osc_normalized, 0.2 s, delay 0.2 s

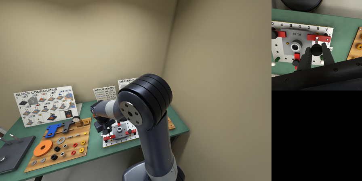R 369 229 127, 0 -1 -100, -40 92 -1, 26. Base. Camera 24 132 706, 76 -20 -61, -25 -97 0

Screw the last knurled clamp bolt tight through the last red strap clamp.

[-0.005, 0.001, -0.029, 0.000, 0.000, 0.000, 0.99, 0.000, 0.000, 0.000]
